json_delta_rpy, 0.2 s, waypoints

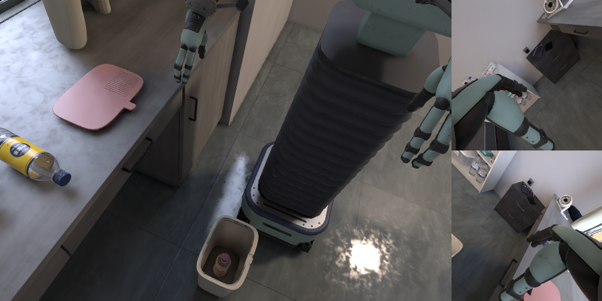R 342 -409 992, 0 0 -100, 100 0 0, 81, tips 13 -10 103, 18 89 104, 3 90 105. L 504 -17 1167, 0 0 -100, -100 0 0, 81, tips 13 10 103, 18 -89 104, 3 -89 105. Camera 844 -185 1433, -58 -12 -80, -37 92 13

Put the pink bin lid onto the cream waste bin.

{"right": {"position": {"x": -0.2, "y": 0.0, "z": 0.0}, "index": {"index_x": -2.0, "index_y": 0.0, "index_z": 0.0}, "middle": {"middle_x": 0.0, "middle_y": -16.0, "middle_z": -1.0}}, "left": {"position": {"x": -0.3, "y": 0.0, "z": 0.1}}}
